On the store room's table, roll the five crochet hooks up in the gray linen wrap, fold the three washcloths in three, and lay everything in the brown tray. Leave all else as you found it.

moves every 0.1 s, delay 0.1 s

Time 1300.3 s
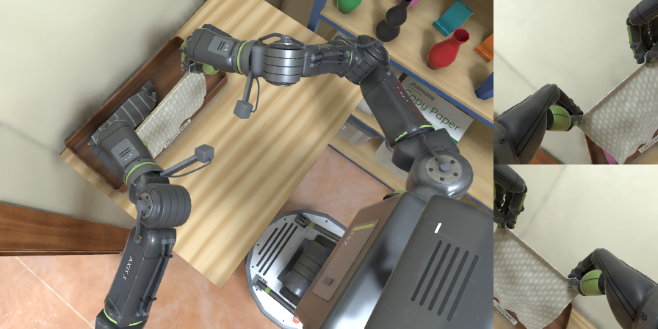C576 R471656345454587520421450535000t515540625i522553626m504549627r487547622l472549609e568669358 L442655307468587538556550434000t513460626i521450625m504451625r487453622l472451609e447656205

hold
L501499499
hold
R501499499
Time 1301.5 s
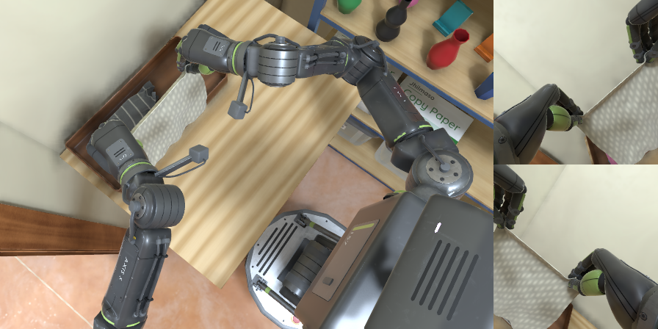C576 R468655345455587521421450536000t515540625i522553626m504549627r487547622l472549609e565669357 L439655307469587538555550433000t513460626i521450625m504451625r487453622l472451609e447656204

R490499498 L489498499
R489499498500502500500 L488499499500501500500
R489498499 L488499499
R488498499500502500500 L487499500500501500500
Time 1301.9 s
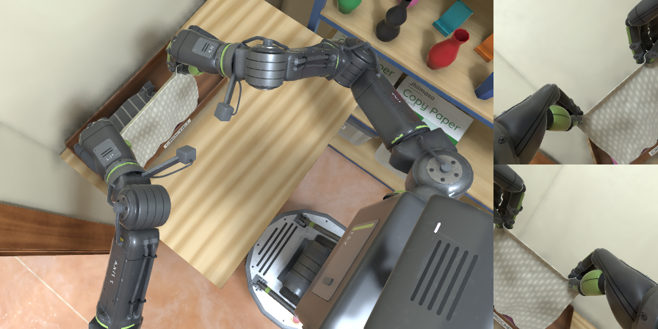C576 R464655344455587522422450538000t515540625i522553626m504549627r487547622l472549609e561668355 L434654307469587539555550432000t513460626i521450625m504451625r487453622l472451609e447657203

R487498500 L486499500
R487498501500502500500 L485499501500501500500
R487498502 L486499502
R487499503500501500500 L486498504
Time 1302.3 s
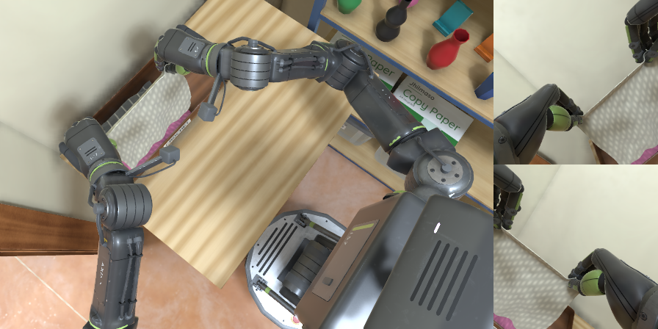C576 R458655345456587523423451540000t515540625i522553626m504549627r487547622l472549609e556667353 L428654308470587539554549432000t513460626i521450625m504451625r487453622l472451609e447657202

R487499504500501499500 L486498505500501500500
R488499506 L486498506
R488498507500501500500 L486499506499500500500
R489500508 L487499507
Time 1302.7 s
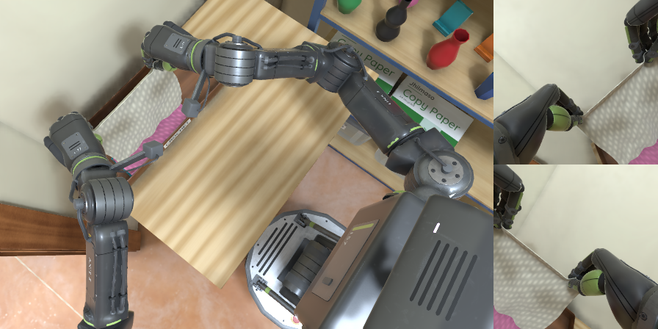C576 R451655347458588523423452541000t515540625i522553626m504549627r487547622l472549609e551666351 L420654311470588538554548431000t513460626i521450625m504451625r487453622l472451609e447656205

R490501509500500500500 L488499508
R490501508 L489501508500500500500
R491502508500500499500 L490502508
R491503508 L490503507499500500500e501495509
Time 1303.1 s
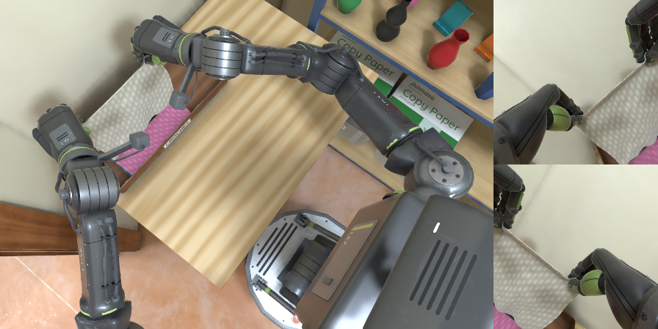C576 R446656351458588523422452541000t515540625i522553626m504549627r487547622l472549609e549665350 L416655314471588538554548431000t513460626i521450625m504451625r487453622l472451609e447656208

R492503507 L490503507
R493503506500500500500 L491503506500500500500
R494503506 L493504505
R495505505 L494505504
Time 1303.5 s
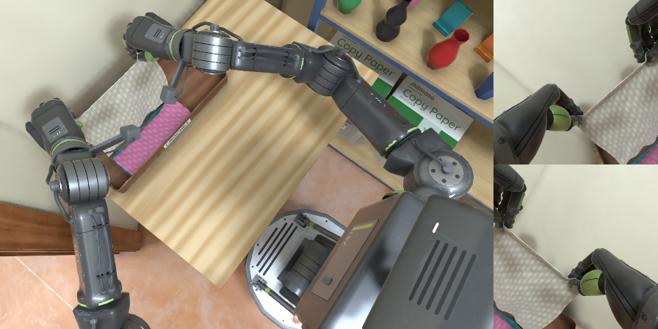C576 R443658354459588522422453542000t515540625i522553626m504549627r487547622l472549609e547665349 L411657318471588537554547430000t513460626i521450625m504451625r487453622l472451609e448655211

R497505503 L495506503
R498505502 L497506502
R499504502 L498505501
hold
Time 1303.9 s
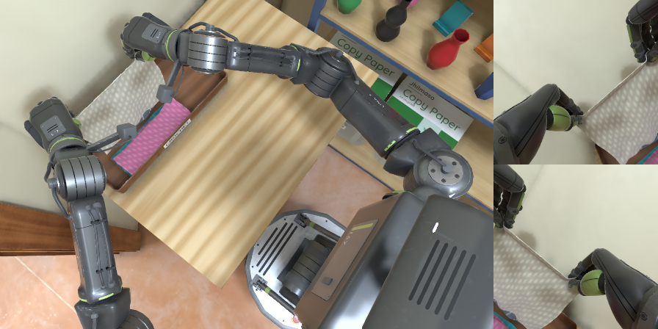C576 R440661355459588522422453542000t515540625i522553626m504549627r487547622l472549609e546666348 L409660319471588537554547430000t513460626i521450625m504451625r487453622l472451609e448656213

R501500500
hold
L501499499
L501499499
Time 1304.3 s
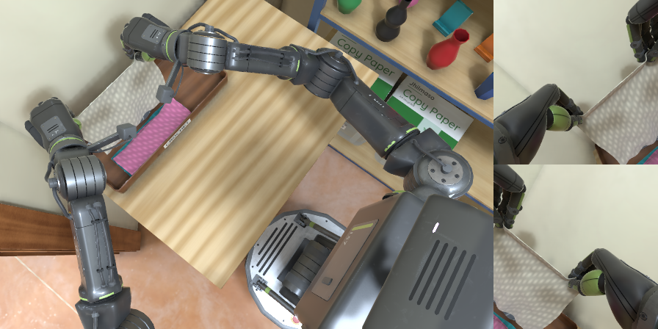C576 R440661355459588522422453542000t515540625i522553626m504549627r487547622l472549609e546666348 L409660319471588537554547430000t513460626i521450625m504451625r487453622l472451609e448656213

hold
hold
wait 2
R503500499 L502500498
R504502498 L503502497
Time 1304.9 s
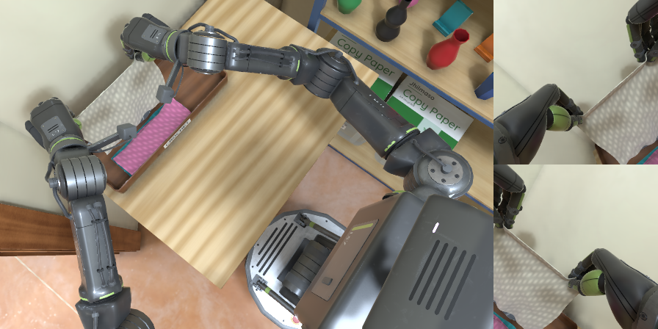C576 R440661355459588522422453542000t515540625i522553626m504549627r487547622l472549609e546666348 L409660319471588537554547430000t513460626i521450625m504451625r487453622l472451609e448657213

R504504498e503500502 L503504497
R504504498 L504504497
R505504497 L505504496
R506505496 L506505495
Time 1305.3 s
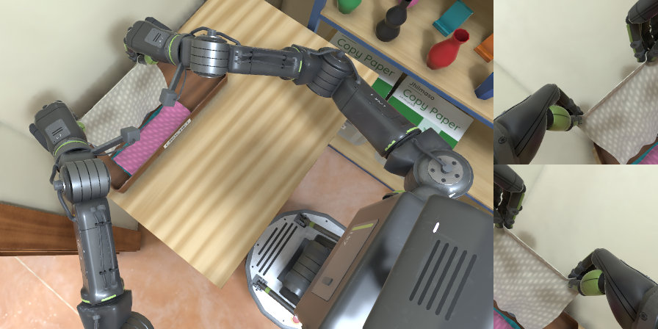C576 R442664354459588522422453542000t515540625i522553626m504549627r487547622l472549609e548667349 L411663318471588537554547430000t513460626i521450625m504451625r487453622l472451609e448658211

R507504495 L506504495
R508503495 L507503494
R509503495 L508503494
R509503494 L509504493499500499500
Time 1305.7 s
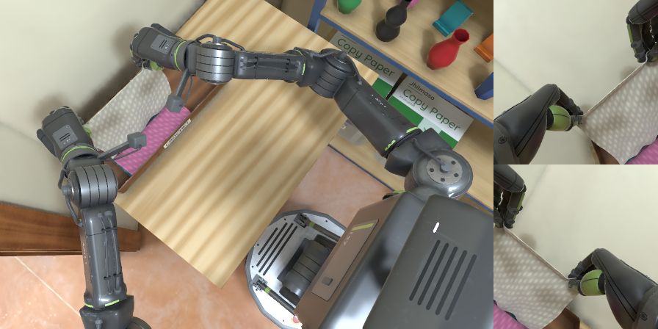C576 R444665352459588522422453542000t515540625i522553626m504549627r487547622l472549609e549669349 L413664316471588537554547430000t513460626i521450625m504451625r487453622l472451609e448659209

R509503494499500499500 L509503493
R509503493 L509503493
R510503493 L509503493
R510504493 L509503493499500500500
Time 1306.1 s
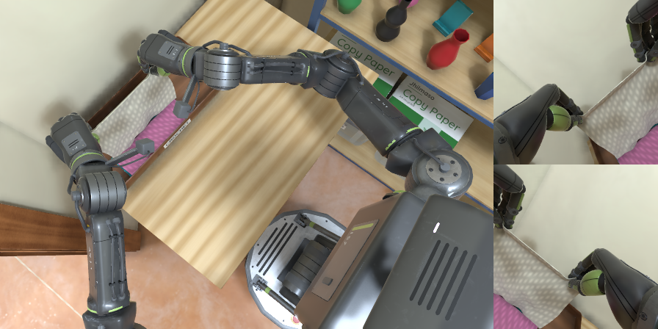C576 R448667350459589522422454542000t515540625i522553626m504549627r487547622l472549609e551671350 L416667314472589537554546430000t513460626i521450625m504451625r487453622l472451609e447661206

R510504494500500499500 L509504493
R509505494 L509506493499500499500
R508506494499500499500 L509506493
R508507494 L508506494499500499500
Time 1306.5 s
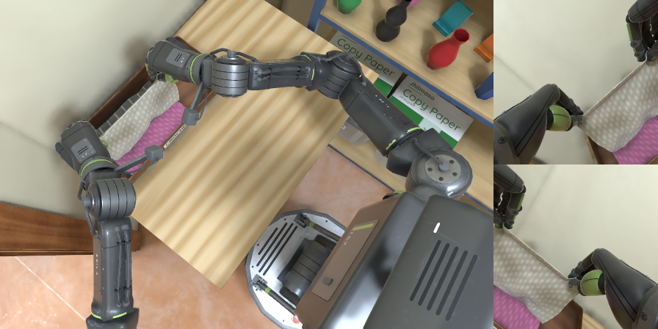C576 R451670347460589521421455542000t515540625i522553626m504549627r487547622l472549609e554673351 L420669311472589536555545430000t513460626i521450625m504451625r487453622l472451609e447663204

R508506495500500499500 L507506494
R508507495500500499500 L508507494
R507507495 L507507495499500500500
R507507496499500499500 L506507495499500499500
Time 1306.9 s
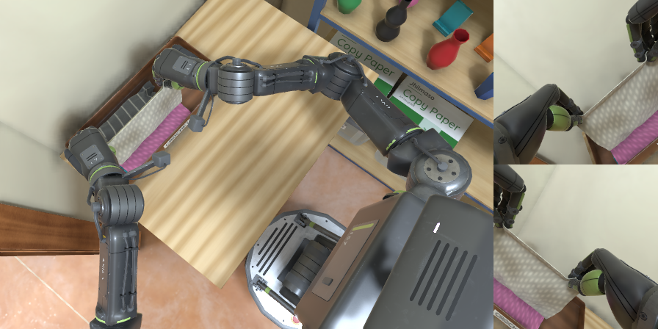C576 R454673345461590521421456543000t515540625i522553626m504549627r487547622l472549609e556675351 L423672309473590535555544429000t513460626i521450625m504451625r487454622l472451609e447664201

R506507496499500498500 L506506496499500499500
R506507496 L506506496
R505506496500500499500 L505507496499500500500
R505505497500500499500 L505506496498500499500
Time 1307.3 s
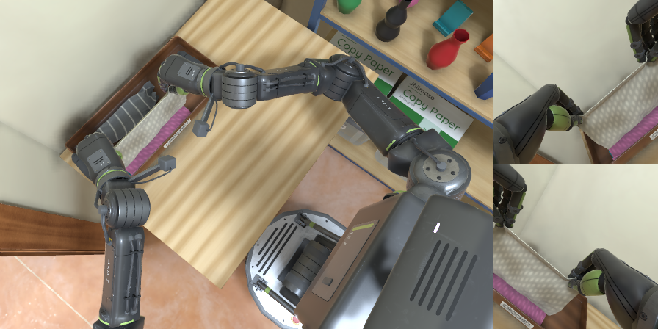C576 R456676343463591520420458543000t515540625i522553626m504549627r487547622l472549609e557677351 L425675307474590534556543429000t513460626i521450625m504451625r487453622l472451609e448666200

R504505497 L504505497
R504505498 L503504497
R504504498499500499500 L503504497
R503503498 L503503498
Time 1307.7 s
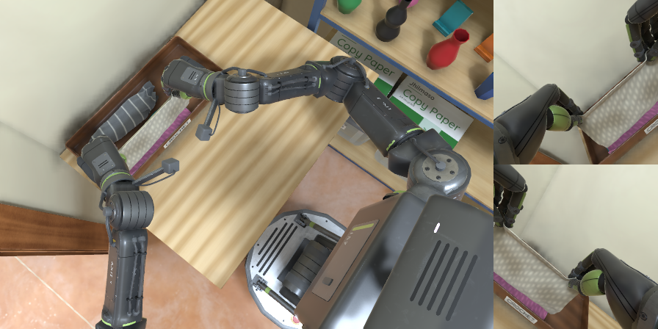C576 R458679342463591520420458543000t515540625i522553626m504549627r487547622l472549609e558679351 L426678306475591533556541428000t513460626i521450625m504451625r487453622l472451609e448667199

R502501499 Le499496498
hold
L501498499
hold
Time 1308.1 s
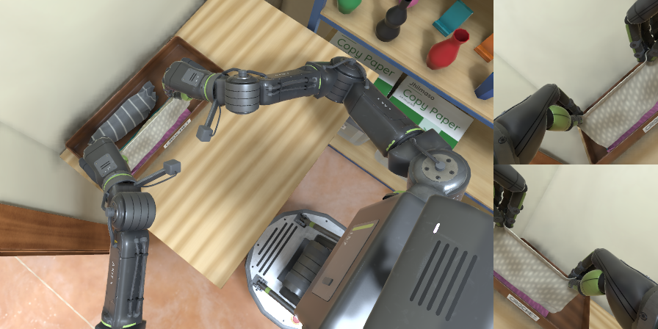C576 R458680342464591519420459543000t515540625i522553626m504549627r487547622l472549609e558679351 L427679306475591533556541428000t513460626i521450625m504451625r487453622l472451609e448666198

hold
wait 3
R500500501 L499500500
R499501502 L498501501499501500500
R498502502 L497502502
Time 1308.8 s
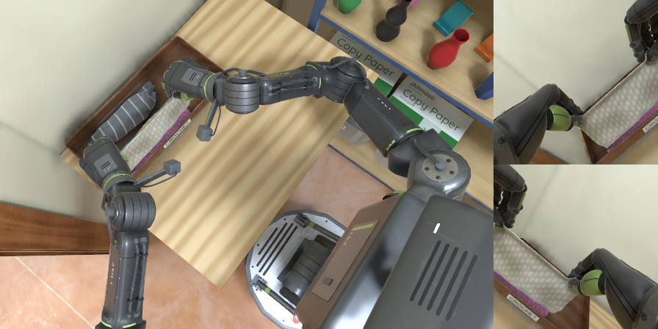C576 R458680342464591519420459543000t515540625i522553626m504549627r487547622l472549609e558679351 L427679306475591533556541428000t513460626i521450625m504451625r487453622l472451609e448666198

R497502503 L496501503
R496503503 L496502503
R496503503500501499500 L496503503500500499500
R496504504 L495504503
